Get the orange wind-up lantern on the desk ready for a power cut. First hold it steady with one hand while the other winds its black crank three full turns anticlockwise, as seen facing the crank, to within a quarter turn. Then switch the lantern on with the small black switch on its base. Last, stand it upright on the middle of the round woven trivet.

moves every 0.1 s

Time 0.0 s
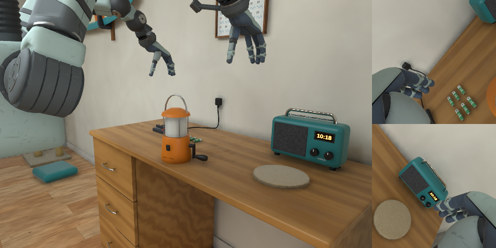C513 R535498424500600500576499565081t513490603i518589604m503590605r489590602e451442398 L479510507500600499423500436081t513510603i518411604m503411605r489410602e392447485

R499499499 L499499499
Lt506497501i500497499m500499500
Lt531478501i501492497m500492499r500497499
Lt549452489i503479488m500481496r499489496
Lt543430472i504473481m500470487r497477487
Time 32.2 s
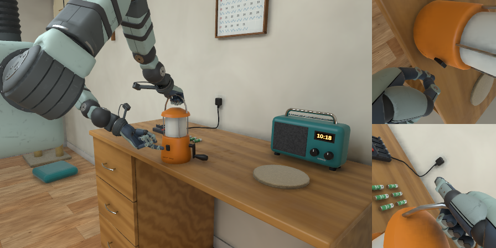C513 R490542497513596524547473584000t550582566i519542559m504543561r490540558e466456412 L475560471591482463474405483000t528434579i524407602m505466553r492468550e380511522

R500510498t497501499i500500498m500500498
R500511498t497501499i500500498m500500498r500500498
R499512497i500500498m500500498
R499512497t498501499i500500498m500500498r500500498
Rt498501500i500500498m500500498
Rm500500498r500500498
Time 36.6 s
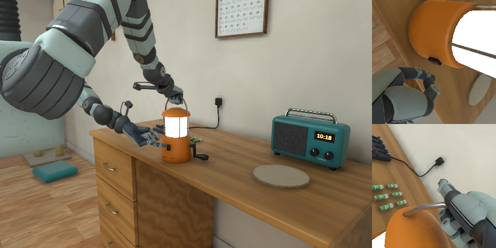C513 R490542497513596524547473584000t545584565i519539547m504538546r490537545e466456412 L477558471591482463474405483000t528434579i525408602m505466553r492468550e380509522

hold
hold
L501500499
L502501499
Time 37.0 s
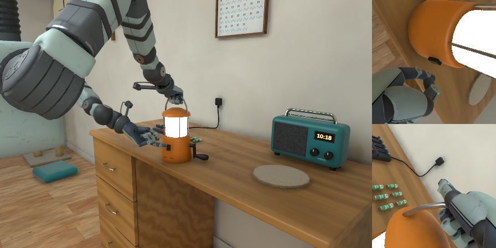C513 R490542497513596524547473584000t545584565i519539547m504537545r490537545e466456412 L477558471591482463474405483000t528434579i525408602m505466553r492468550e380509522

L502501499
hold
L501500499
hold
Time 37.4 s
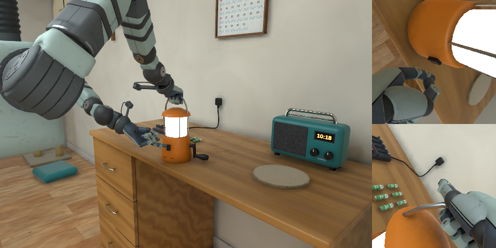C513 R490542497513596524547473584000t545584565i519539547m504537545r490537545e466456412 L478558471591482463474405483000t528434579i525408602m505466553r492468550e381510522

L500499500
R499506497 L495497503
R499497496 L489495507
R503484495500501500500 L483491510
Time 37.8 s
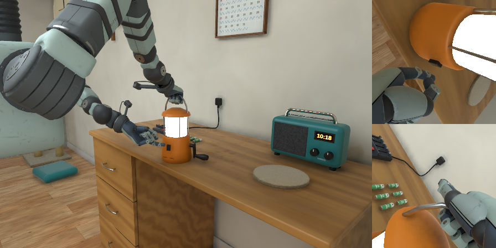C513 R490542497513597522547474584000t545584565i519539547m504537545r490537545e466455412 L476557473591482463474405483000t528434579i525408602m505466553r492468550e377509523

R507471494 L478487513
R512469491501502500500r500501498 L474486514
R518473489501503500500 L474487514
R524482486500503500500 L475488515
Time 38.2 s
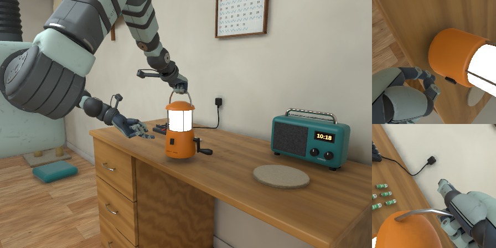C513 R494532494513597523549474583000t545584565i519539547m504537545r490537545e466450405 L467552479591482463474405483000t528434579i525408602m505466553r492468550e361505522

R530491484500503500500 L476488515
R535497481500504500500 L478489513
R540498478500505500500 L482490511
R544497476500505500500 L486492508
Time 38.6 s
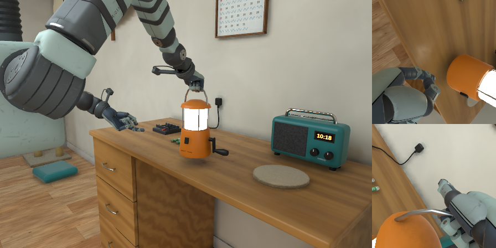C513 R511530486514597521555474580000t545584565i519539547m504537545r490537544e473450399 L456547486591482463474405483000t528434579i525408602m505466553r492468550e344505518

R546497475499506499500 L490495505
R548497474499506499500 L494497502
R547498474500506500500
R547498474500506500500
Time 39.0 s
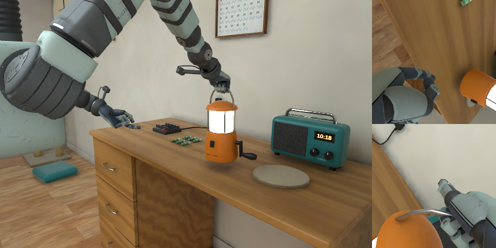C513 R529530477516597519561475575000t545584565i519539547m504537545r490537544e481453392 L453546488591482463474405483000t528434579i525408602m505466553r492468550e338506516

R547497475500506500500
R547497475500506499500
R546497475500505499500
R543498476500505500500
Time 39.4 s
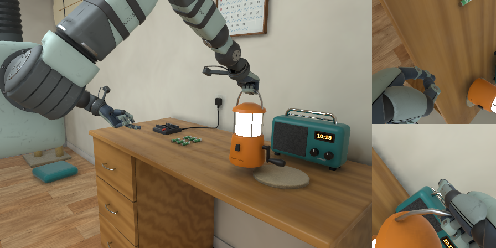C513 R553530465518597518568475569000t545584565i519539547m504537545r490537544e489457388 L453546488591482463474405482000t528434579i525408602m505466553r492468550e339506516

R540499478500505500500
R534500481500504499500
R529501484499504499500
R522501487
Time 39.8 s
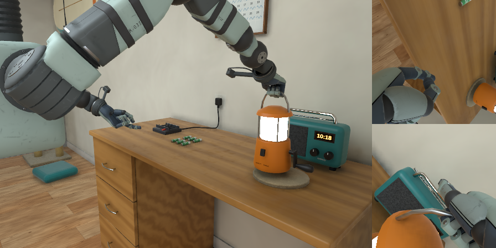C513 R567531457519597517572475565000t545584565i519539547m504537545r490537544e494462386 L453546488591482463474405482000t528434579i525408602m505466553r492468550e339506516

R516501490500502500500
R511500493500502500500
R506499495
R502497497
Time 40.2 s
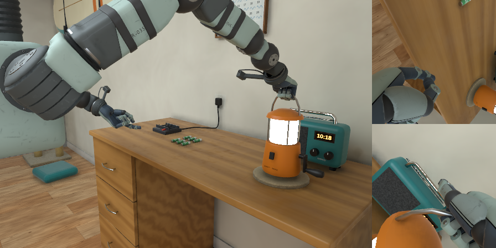C513 R575532453519597516574476563000t545584565i519539547m504537545r490537544e497466386 L453546488591482463474405482000t528434579i525408602m505466553r492468550e339506516

hold
hold
hold
hold
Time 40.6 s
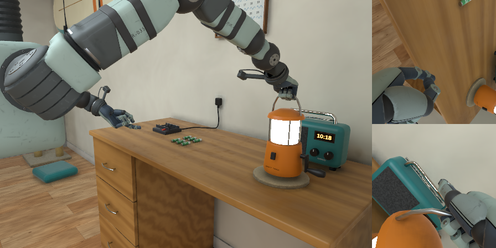C513 R575532453519597516574476563000t545584565i519539547m504537545r490537544e497466386 L453546488591482463474405482000t528434579i525408602m505466553r492468550e339506516

hold
R497497500 L498499500
hold
hold
